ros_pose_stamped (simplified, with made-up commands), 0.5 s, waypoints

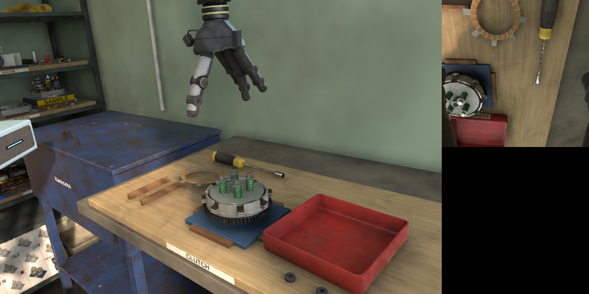R 671 201 219, 0 0 -100, 64 77 0, 152, tips 0 -93 176, 30 122 159, 0 90 178, -30 122 159. Camera 723 -590 371, -7 94 -32, 100 5 -7
pose: {position: {x: 0.6710, y: 0.2010, z: 0.2187}, orientation: {x: -0.339, y: -0.941, z: -0.001, w: 0.001}}
gripper: {position: 0.1523}
thumb: {thumb_x: 0.0000, thumb_y: -0.0929, thumb_z: 0.1758}
index: {index_x: 0.0303, index_y: 0.1221, index_z: 0.1594}
middle: {middle_x: 0.0000, middle_y: 0.0902, middle_z: 0.1782}
ring: {ring_x: -0.0303, ring_y: 0.1221, ring_z: 0.1594}

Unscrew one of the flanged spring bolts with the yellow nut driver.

pose: {position: {x: 0.6684, y: 0.2236, z: 0.1875}, orientation: {x: -0.339, y: -0.941, z: 0.003, w: 0.000}}
gripper: {position: 0.1444}
thumb: {thumb_x: 0.0000, thumb_y: -0.0832, thumb_z: 0.1760}
index: {index_x: 0.0303, index_y: 0.1242, index_z: 0.1579}
middle: {middle_x: 0.0000, middle_y: 0.0817, middle_z: 0.1783}
ring: {ring_x: -0.0303, ring_y: 0.1242, ring_z: 0.1579}
